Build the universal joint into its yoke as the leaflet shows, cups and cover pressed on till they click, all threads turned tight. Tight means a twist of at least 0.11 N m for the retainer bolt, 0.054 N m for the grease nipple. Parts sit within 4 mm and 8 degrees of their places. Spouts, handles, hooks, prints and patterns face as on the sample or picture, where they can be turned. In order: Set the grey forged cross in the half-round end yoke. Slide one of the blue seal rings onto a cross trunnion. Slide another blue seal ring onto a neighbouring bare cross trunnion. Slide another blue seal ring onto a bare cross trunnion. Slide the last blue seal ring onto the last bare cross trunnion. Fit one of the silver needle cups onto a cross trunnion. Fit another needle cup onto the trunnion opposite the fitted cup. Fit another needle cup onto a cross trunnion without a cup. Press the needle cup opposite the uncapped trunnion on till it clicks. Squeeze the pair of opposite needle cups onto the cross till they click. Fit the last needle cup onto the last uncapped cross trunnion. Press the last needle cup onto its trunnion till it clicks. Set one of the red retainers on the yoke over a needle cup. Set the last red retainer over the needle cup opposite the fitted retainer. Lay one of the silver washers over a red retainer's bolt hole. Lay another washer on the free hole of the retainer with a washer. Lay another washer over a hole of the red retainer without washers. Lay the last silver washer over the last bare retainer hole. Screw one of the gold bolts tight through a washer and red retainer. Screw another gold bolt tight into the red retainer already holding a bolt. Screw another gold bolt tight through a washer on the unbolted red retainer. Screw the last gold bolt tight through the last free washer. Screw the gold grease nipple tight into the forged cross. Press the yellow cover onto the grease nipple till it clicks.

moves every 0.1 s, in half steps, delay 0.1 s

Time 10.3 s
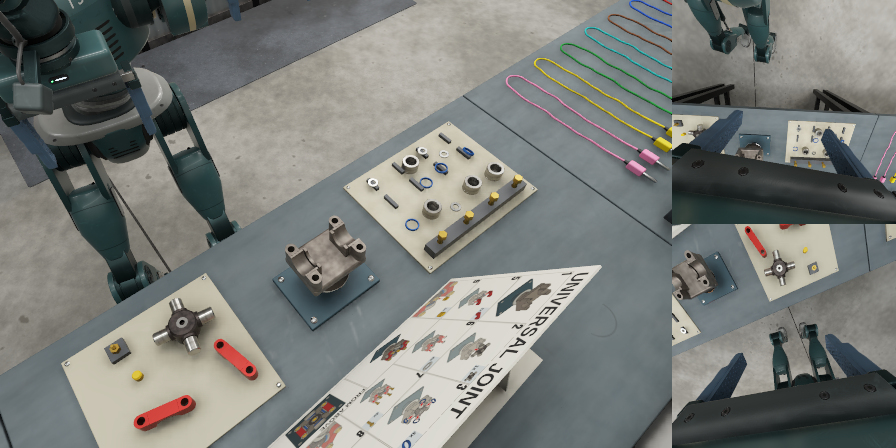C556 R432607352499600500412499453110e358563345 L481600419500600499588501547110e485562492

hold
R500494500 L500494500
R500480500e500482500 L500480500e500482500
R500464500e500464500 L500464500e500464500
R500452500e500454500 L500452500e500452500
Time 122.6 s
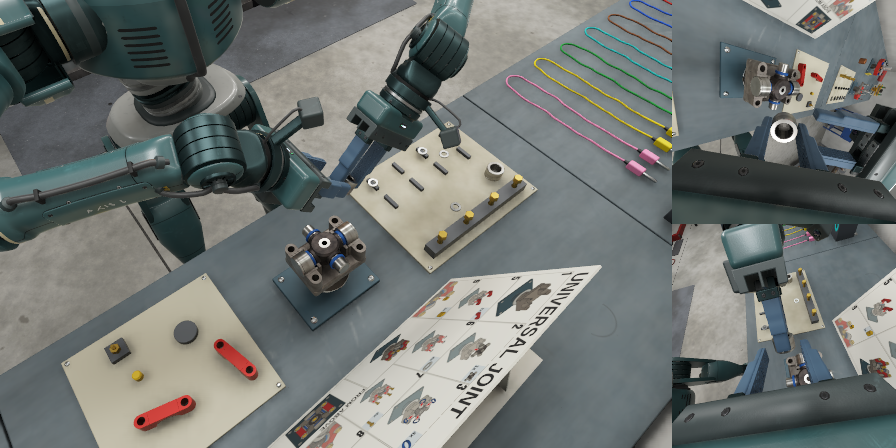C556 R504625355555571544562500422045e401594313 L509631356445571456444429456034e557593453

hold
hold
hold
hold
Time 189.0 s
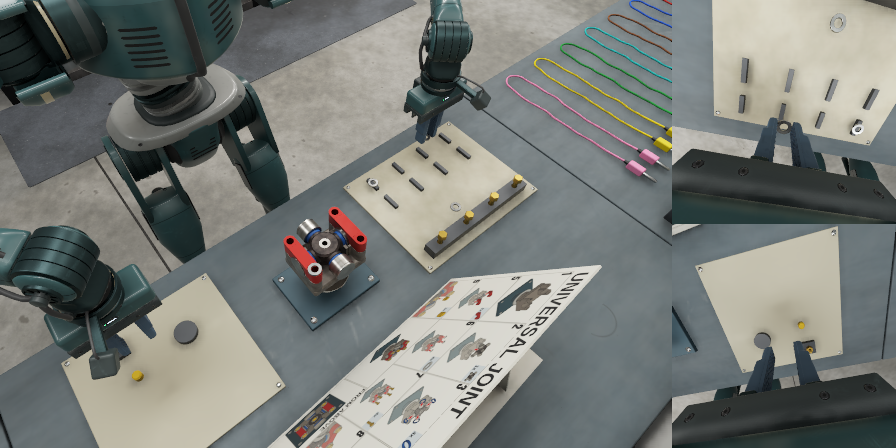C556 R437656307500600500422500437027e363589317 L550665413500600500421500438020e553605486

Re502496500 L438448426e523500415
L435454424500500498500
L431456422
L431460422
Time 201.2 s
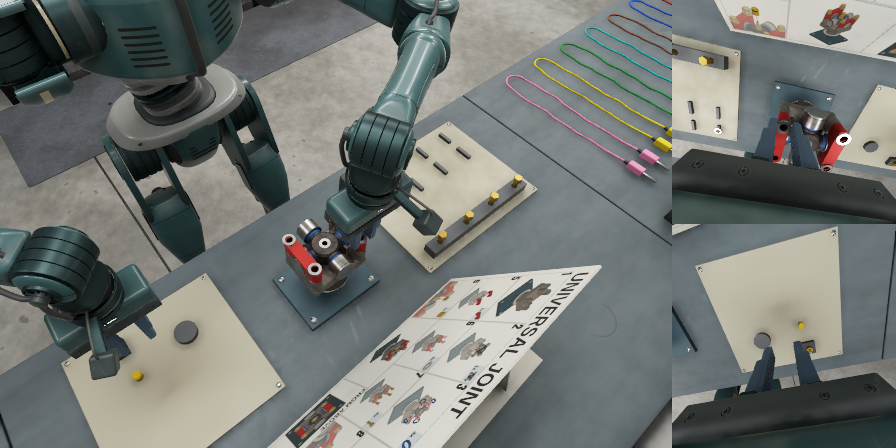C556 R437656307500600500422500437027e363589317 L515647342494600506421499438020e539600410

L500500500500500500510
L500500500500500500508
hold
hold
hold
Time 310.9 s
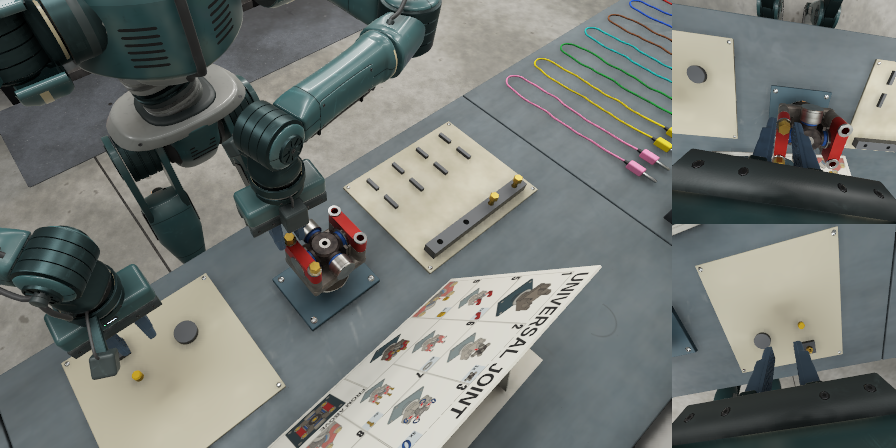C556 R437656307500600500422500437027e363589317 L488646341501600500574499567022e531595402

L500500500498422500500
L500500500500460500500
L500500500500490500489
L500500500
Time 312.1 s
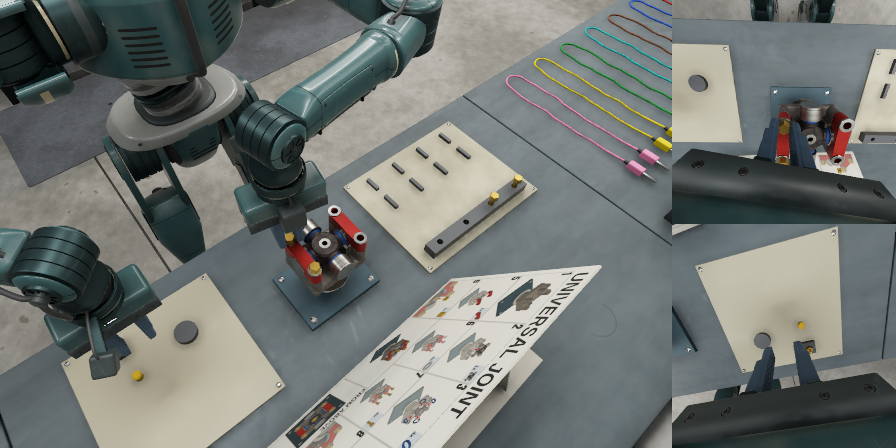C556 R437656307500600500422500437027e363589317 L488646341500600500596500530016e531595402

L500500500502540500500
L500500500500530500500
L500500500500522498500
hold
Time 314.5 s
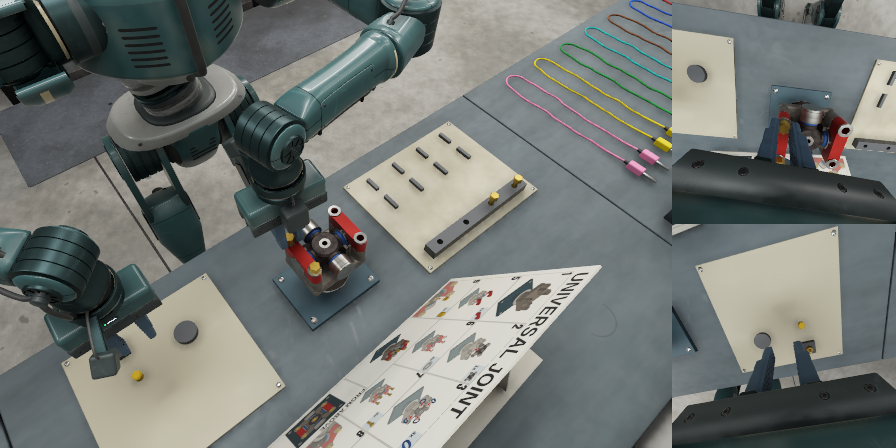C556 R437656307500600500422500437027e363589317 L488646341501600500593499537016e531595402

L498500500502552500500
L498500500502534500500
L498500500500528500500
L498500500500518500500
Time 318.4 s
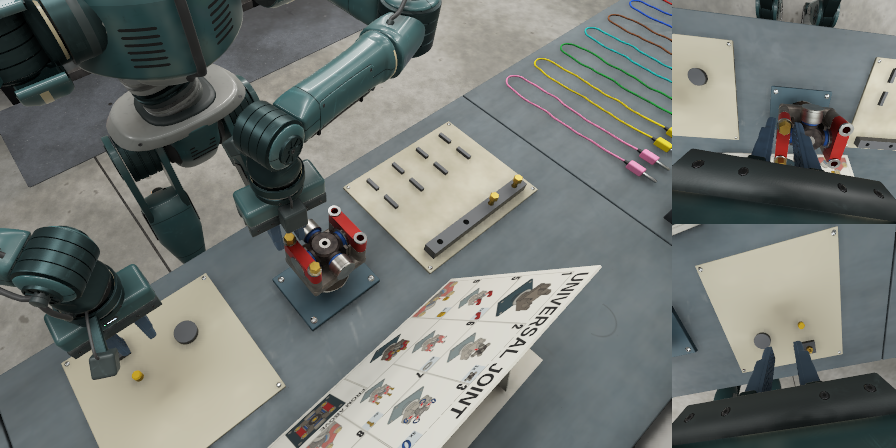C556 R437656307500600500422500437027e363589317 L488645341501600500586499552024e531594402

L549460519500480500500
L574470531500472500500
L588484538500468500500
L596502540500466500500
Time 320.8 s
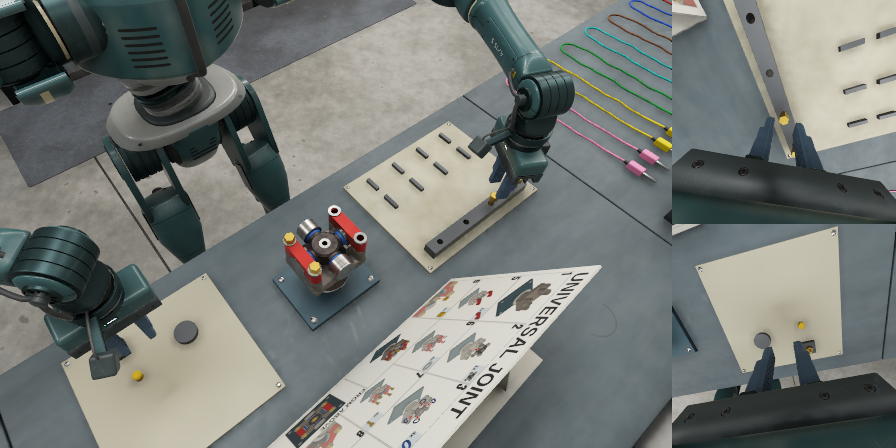C556 R437656307500600500422500437027e363589317 L581665380500600500486500599027e556604451

hold
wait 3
L500508500500498502500
L500518500498498502500
L500526500
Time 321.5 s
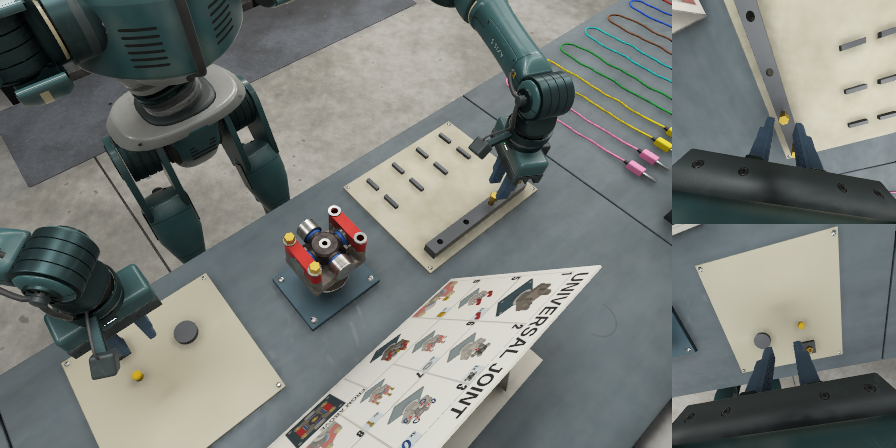C556 R437656307500600500422500437027e363589317 L581667380499600500485500599027e556605451

L500526500
L500524500
L500518498
L500510498
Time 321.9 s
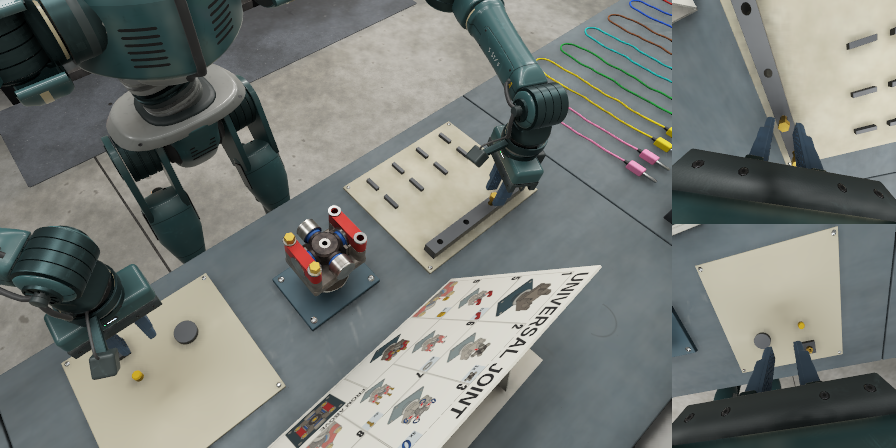C556 R437656307500600500422500437027e363589317 L581671380500600500485500599027e556607450

L498504500
hold
L500500500500498500483
hold
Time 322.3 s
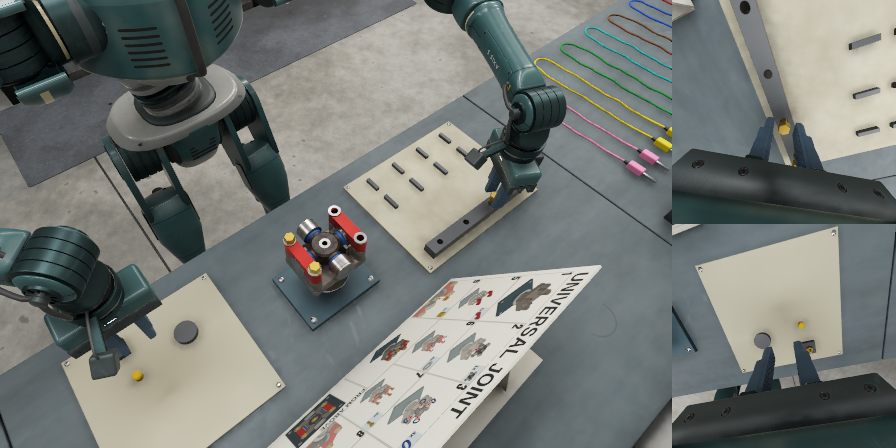C556 R437656307500600500422500437027e363589317 L581672380500600500485500599025e556607450

L500500500
hold
hold
hold
L500500500500500500495
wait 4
L500486500
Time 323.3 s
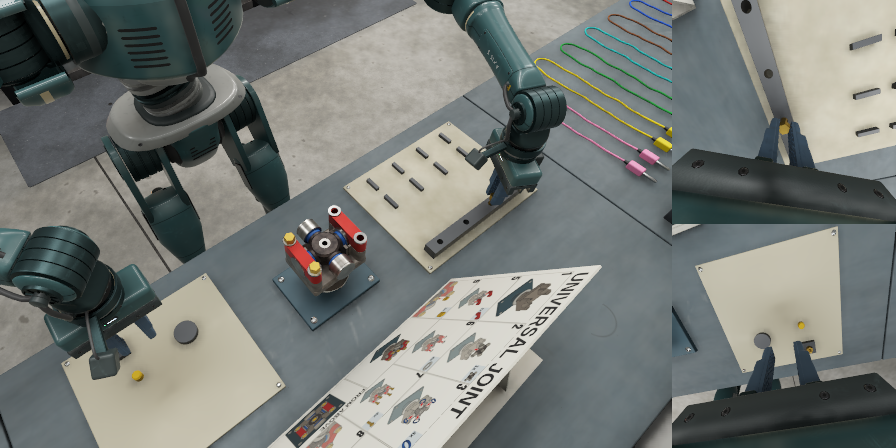C556 R437656307500600500422500437027e363589317 L581672380500600500484500599014e556607450

L500470500
L500448500
L496434498500496500500
L479430489500466500500
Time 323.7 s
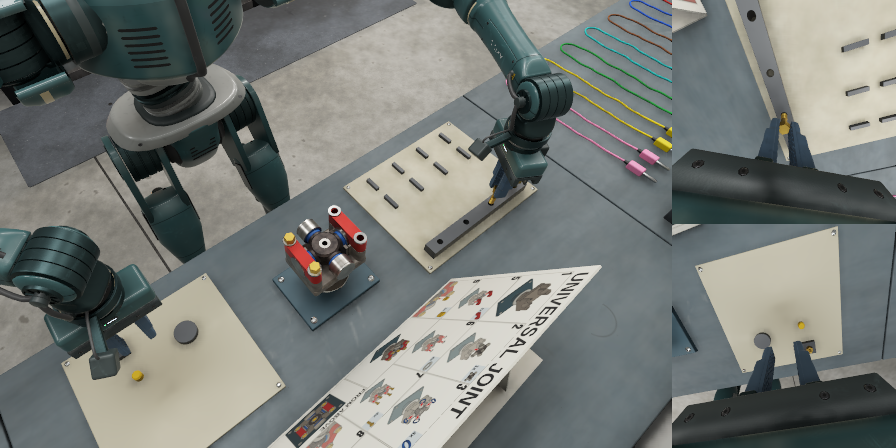C556 R437656307500600500422500437027e363589317 L581663380500600499483501599014e557604451

L457434475500434500500
L438438464500414500500
L428442459500408500500e498472472
L423448457500404500500
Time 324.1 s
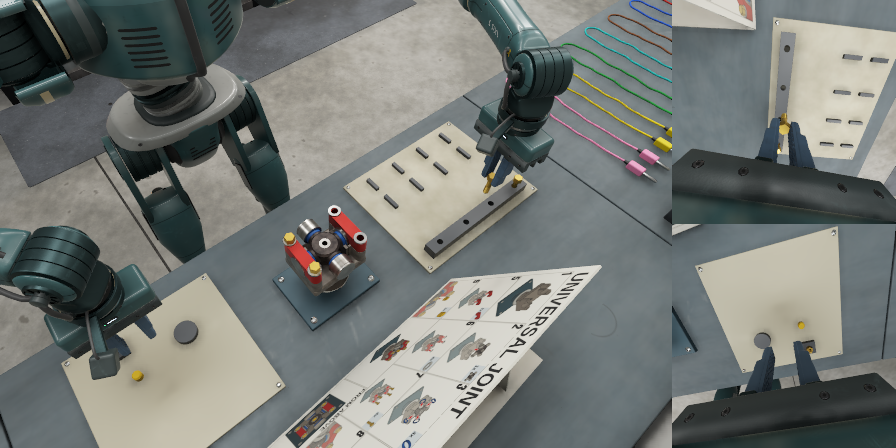C556 R437656307500600500422500437027e363589317 L569649373500600499435500576014e556599447

L423452457500404500500
L421454455500404500500
L421458455500402500500
L417462453500402500500
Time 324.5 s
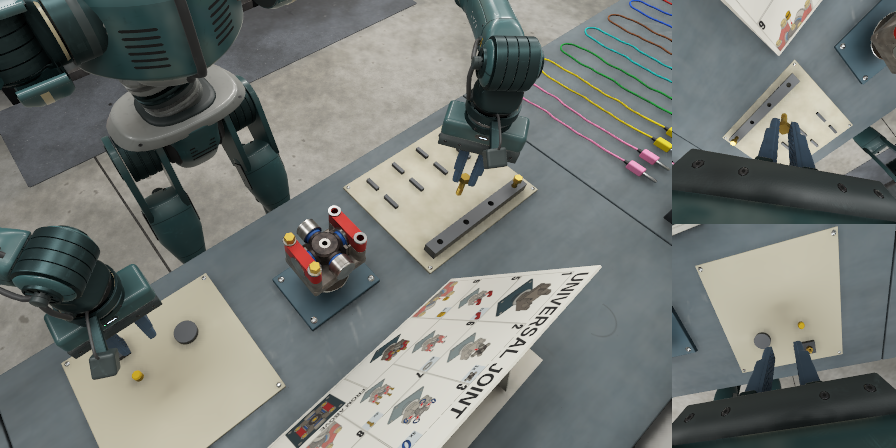C556 R437656307500600500422500437027e363589317 L553640364500600500401500517014e554595439

L417466453500404500500
L417470451498404498500
L415476453498404498500
L413484452498404500500
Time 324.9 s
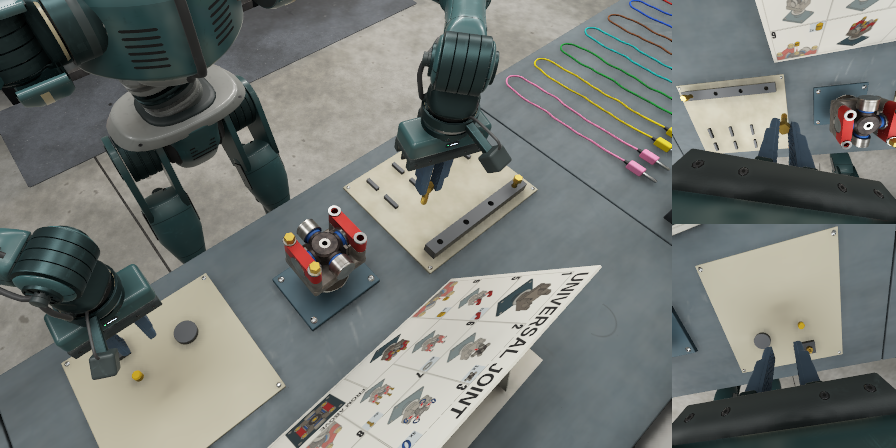C556 R437656307500600500422500437027e363589317 L535634354500600500413500451014e549591427

L413490450498404500500
L421500453500410500500
L430512460500420500500
L450516471498442500500
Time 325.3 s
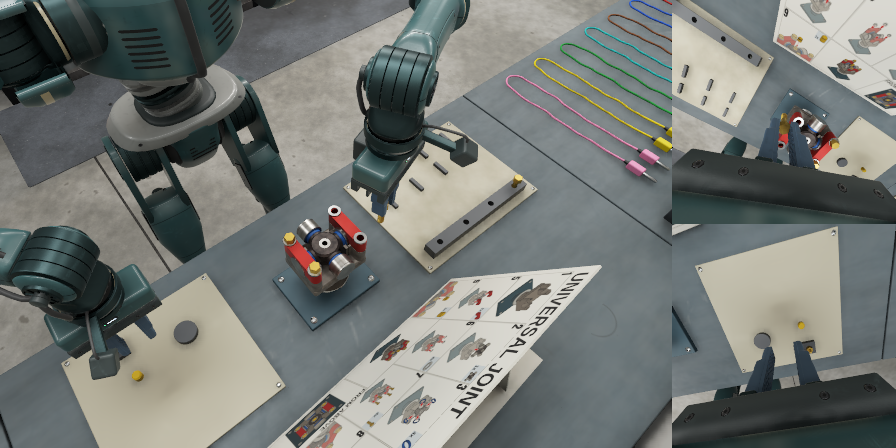C556 R436656307500600500422500437027e363589317 L519633344500600500459500409014e542590415

L469514484498462500500
L486508493
L496504498500494500500
hold
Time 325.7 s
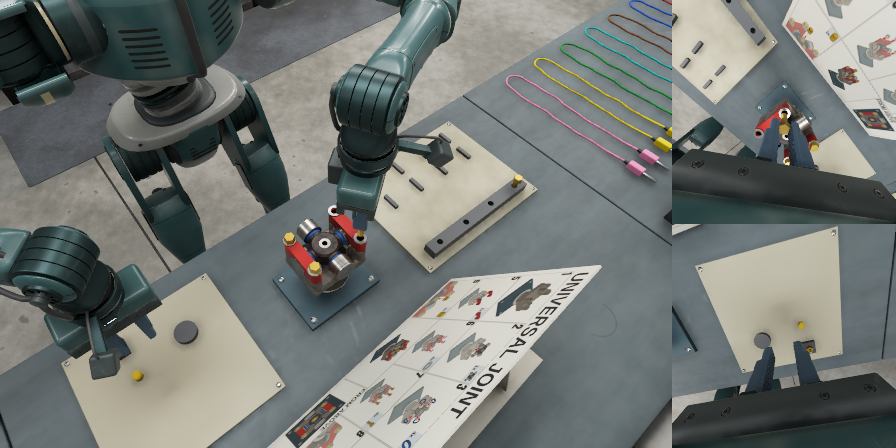C556 R437656307500600500422500437027e363589317 L515635342500600500475500403014e540591412

hold
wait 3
L500502500
L500506500502500500500
L500510498
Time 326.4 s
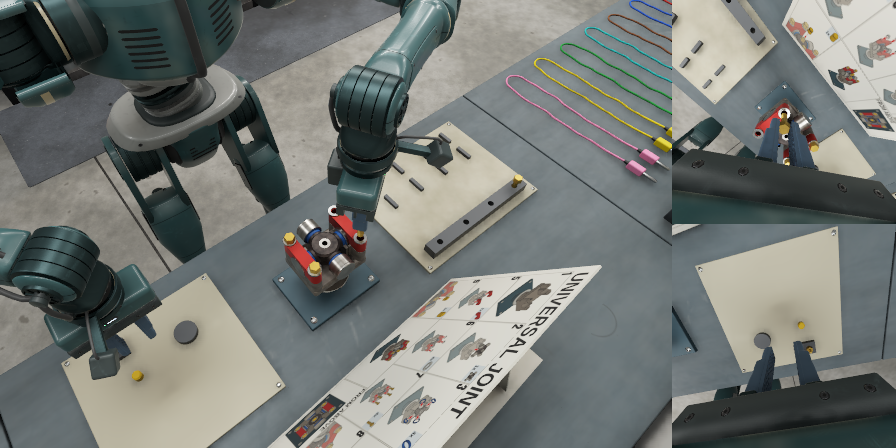C556 R437656307500600500422500437027e363589317 L515636342500600500475500403014e540591412

L500512498
L500514500
L500514500
L500512500
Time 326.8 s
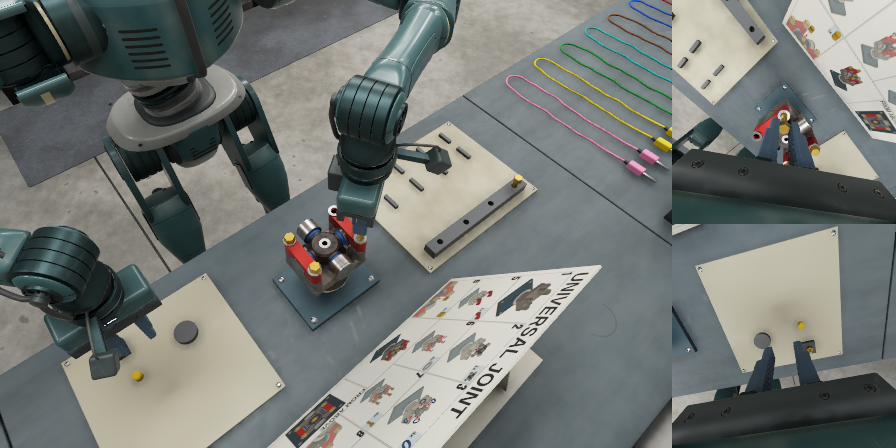C556 R437656307500600500422500437027e363589317 L515639342500600501475501403014e540592411

L500510500
L500512500
L500512500
L500512500
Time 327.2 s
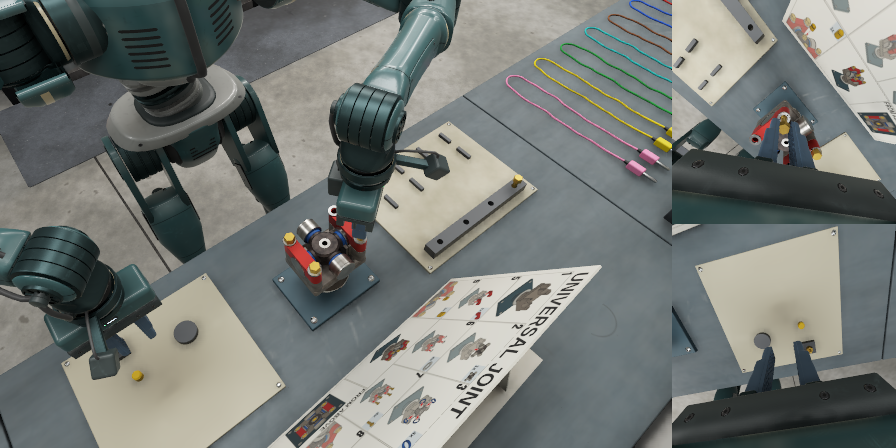C556 R437656307500600500422500437027e363589317 L515641342500600501475501403014e540594411

L500512500
L500512500
L500512500
L500512500
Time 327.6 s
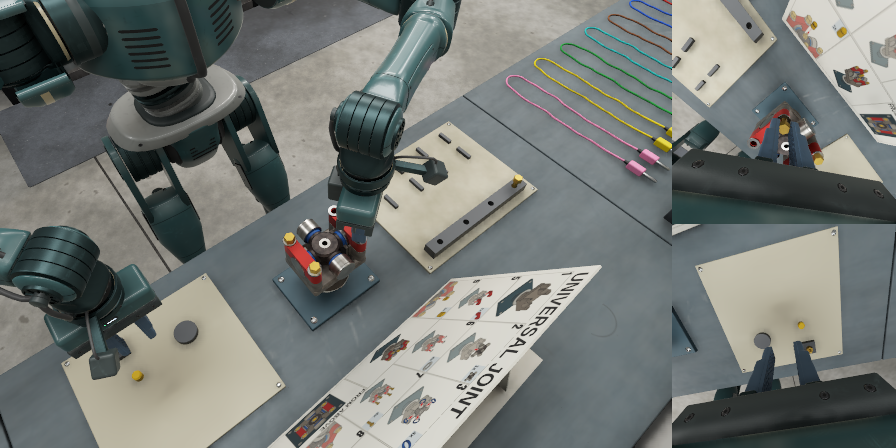C556 R437656307500600500422500437027e363589317 L515643342500600501475501403014e540595412

L500512500
L500500500500500500500
hold
hold
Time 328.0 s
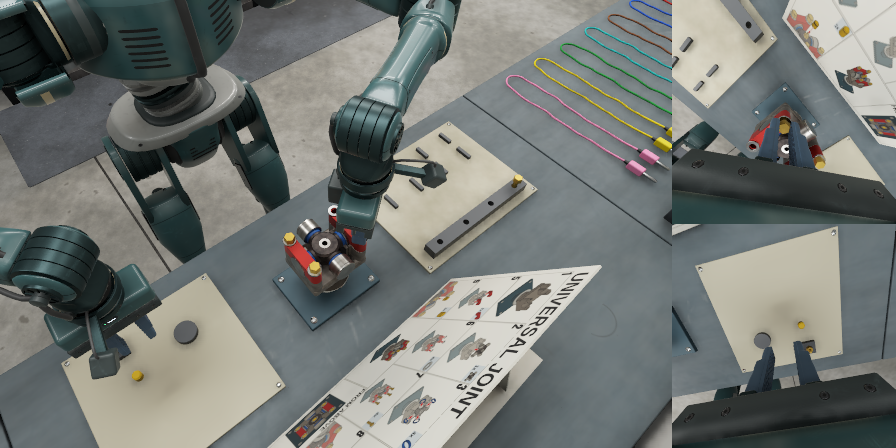C556 R437656306500600500422500437027e363589317 L515645342500600501475501403014e540595412

hold
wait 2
L500498498500506500500
L498500498500544500500
L498500500502586500500
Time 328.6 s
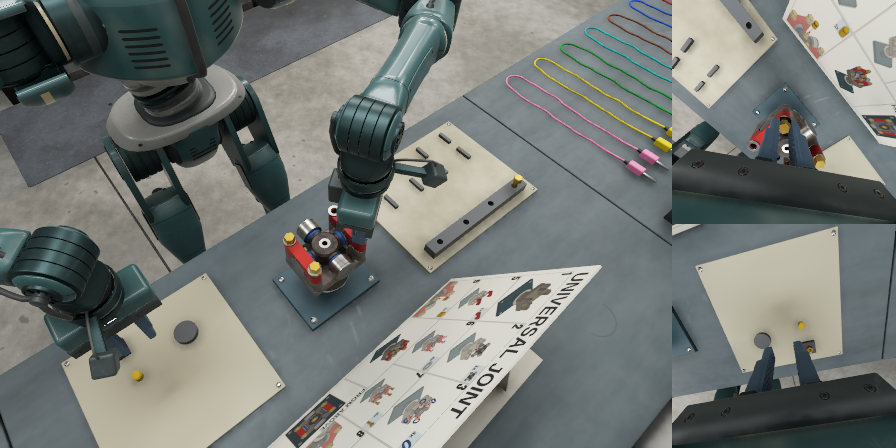C556 R437656307500600500422500437027e363589317 L515644342500600501471501404014e540595411

L500500500502608502500
L500500500502610502500
L500500500502612502500
L500500498500612500500
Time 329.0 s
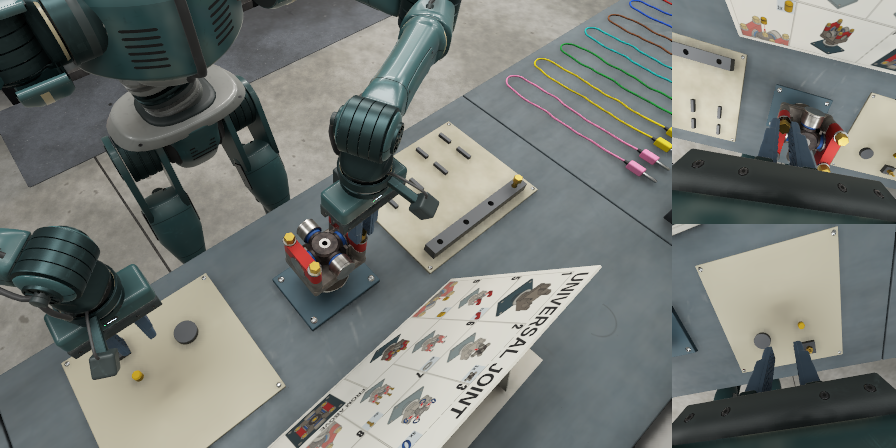C556 R437656307500600500422500437027e363589317 L515644342501600501413501450014e540595412

L500500498500612500500
L498500498502612500500
L498500500502612500500
L498500498502612502500
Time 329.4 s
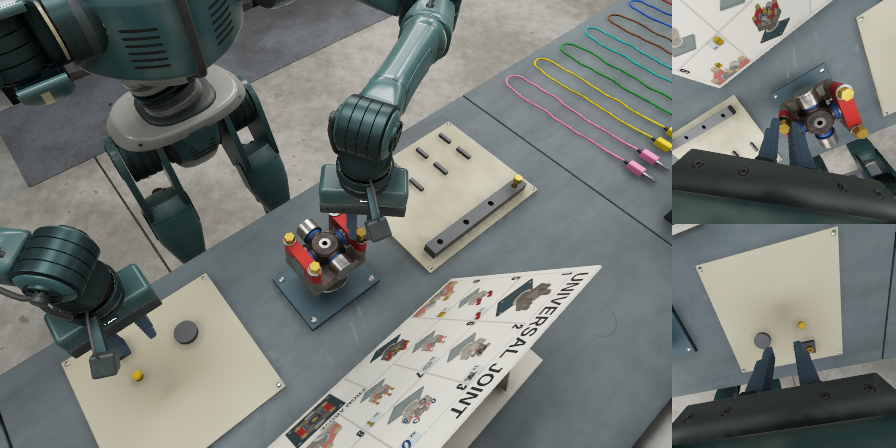C556 R437656307500600500422500437027e363589317 L515644342502600501404501527014e540595412

L498500498502612502500
L498500498502614502500
L498500500500614502500
L498500500500612502500
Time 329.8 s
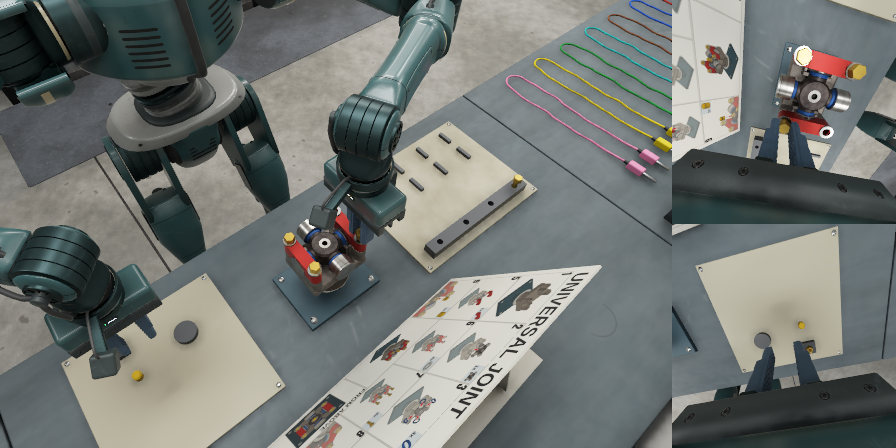C556 R437656307500600500422500437027e363589317 L515644342501600500453501588014e541595412

L498500500502612500500
L498500500502612500500
L498500500502614500500
L498500500502614502500
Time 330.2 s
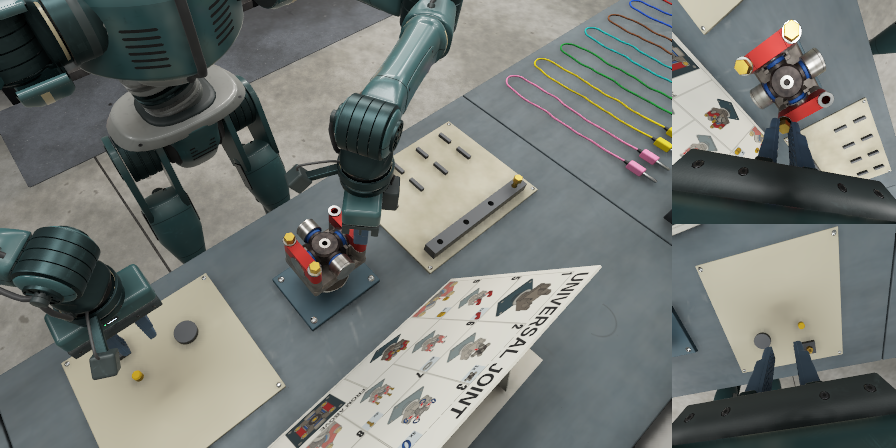C556 R437656307500600500422500437027e363589317 L515645342501600499531501595014e541596413

L498500500502612502500
L498500500502612502500
L498500500502612500500
L498500500502606500500
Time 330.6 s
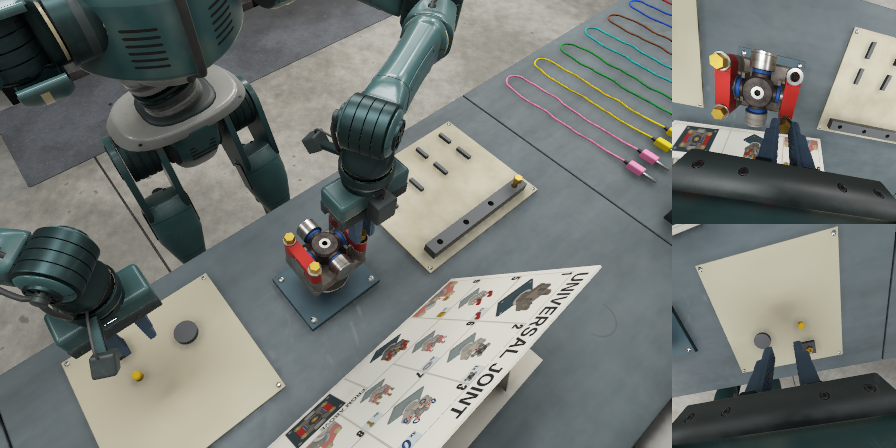C556 R437656307500600500422500437027e363589317 L515645342500600499590501544014e541596413

L498500500502568500500
L498500500502528500500
hold
hold
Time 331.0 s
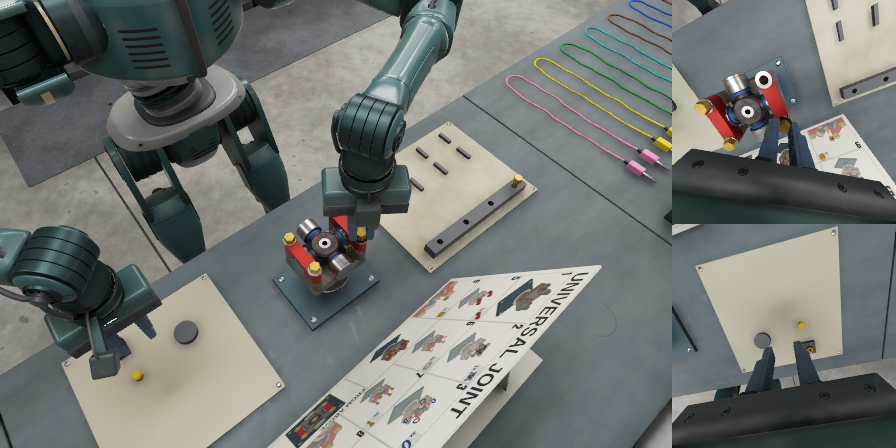C556 R437656307500600500422500437027e363589317 L515645342500600499600501504014e541596412

L500500500500498500510
L500500500500490500508
L500500500500450500500
L502500500500408498500
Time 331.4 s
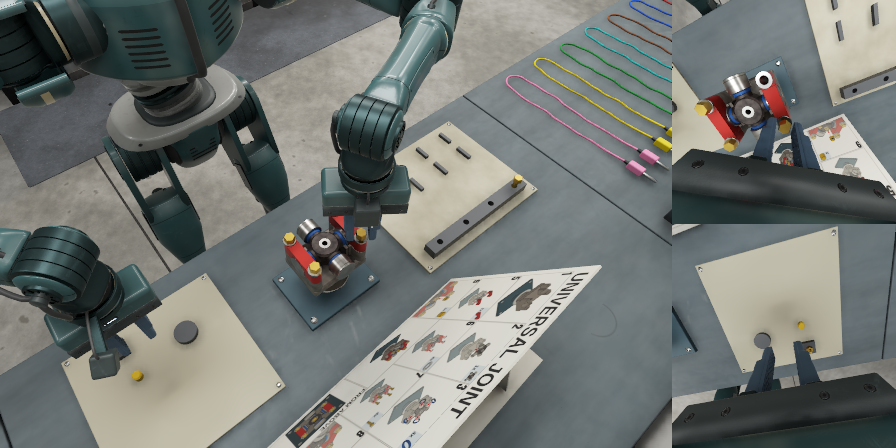C556 R436656307500600500422500437027e363589317 L515645342500600499599501510022e541596412

L500500500500384498500
L500500500500378498500
L500500500498378500500
L500500500498378500500
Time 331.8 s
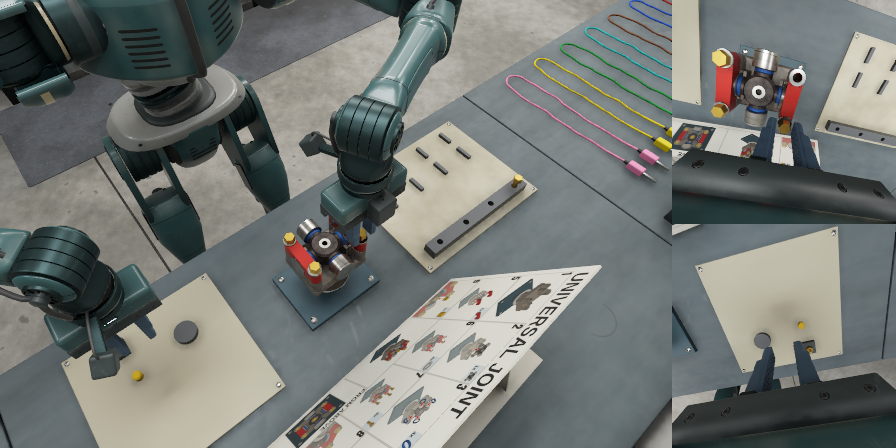C556 R437656307500600500422500437027e363589317 L515645342500600500569499572022e540596412

L500500502498378500500
L500500500498378498500
L500500500498378498500
L500500500498376500500
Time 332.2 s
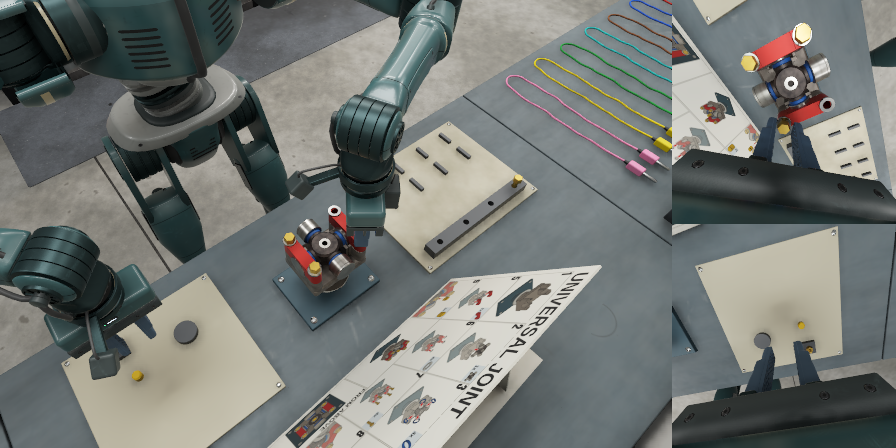C556 R437656307500600500422500437027e363589317 L515645342501600500478500598022e540596412

L500500500498376500500
L500500500498378500500
L500500500498378500500
L500500500498378500500e500494500
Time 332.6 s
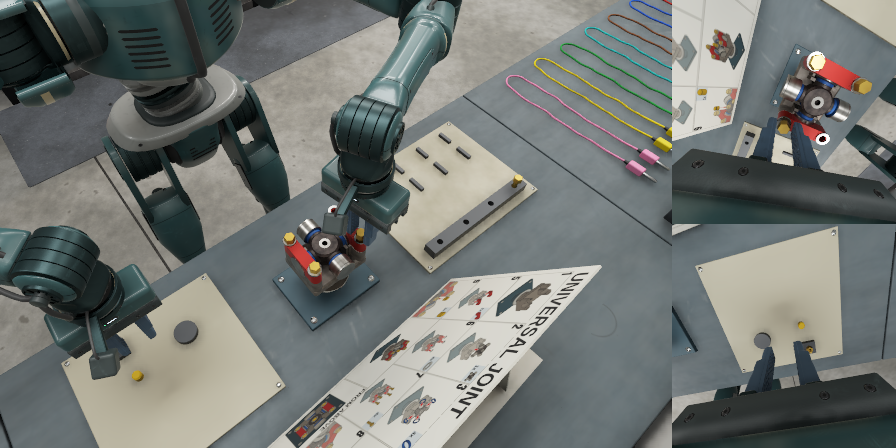C556 R437656307500600500422500437027e363589317 L515645342500600500411500546022e540596412

L500500500498378498500
L500500500498378498500
L500500500498378500500
L500500500498378500500
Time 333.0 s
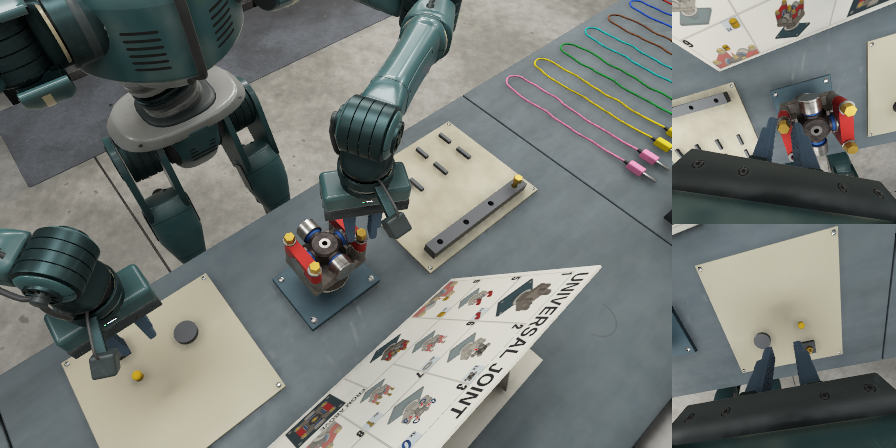C556 R436656307500600500422500437027e363590317 L515645342500600500408500462022e540596412

L500500500498376500500
L500500500498378500500
L500500500498378500500
L500500500498378500500
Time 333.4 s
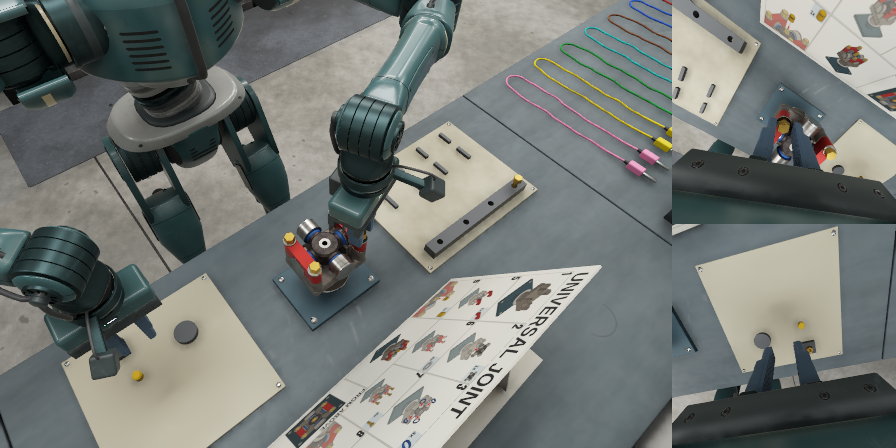C556 R437656307500600500422500437027e363590317 L515645342500600500470500405022e541596412

L500500500500378498500
L500500500500386500500
L500500500500426500500
L500500500500470500489
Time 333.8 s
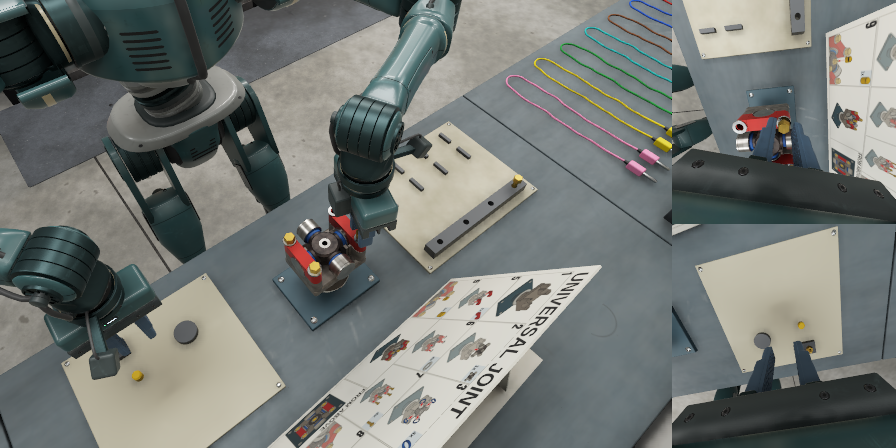C556 R436656307500600500422500437027e363590317 L515644342500600500549500413022e540596412

hold
L500500500
hold
L500500500500508500500
